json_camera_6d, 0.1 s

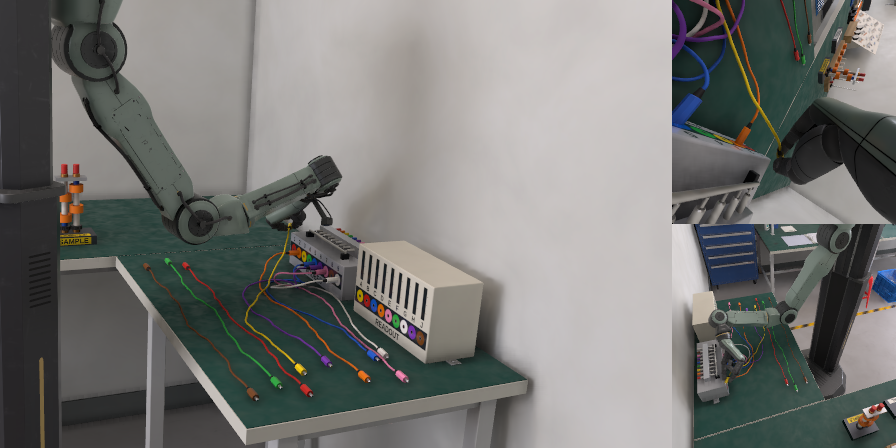R -120 4 2111, 12 36 93, -98 16 7, 0, tips 18 44 148, 21 69 150, 8 53 79, -14 51 71. Base. Camera 663, 8 -96 -26
{"arm": {"position": [-0.120, 0.004, 2.111], "rotation": [0.126, 0.919, -0.373, -0.985, 0.162, 0.066], "gripper": 0.000, "thumb": [0.018, 0.044, 0.148], "index": [0.021, 0.069, 0.150], "middle": [0.008, 0.053, 0.079], "ring": [-0.014, 0.051, 0.071]}, "base": [0.000, 0.000, 0.000]}

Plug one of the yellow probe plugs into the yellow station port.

{"arm": {"position": [-0.133, 0.006, 2.096], "rotation": [0.000, 0.926, -0.378, -0.981, 0.073, 0.180], "gripper": 0.000, "thumb": [0.022, 0.058, 0.144], "index": [0.024, 0.054, 0.145], "middle": [0.008, 0.053, 0.076], "ring": [-0.014, 0.052, 0.068]}, "base": [0.000, 0.000, 0.000]}
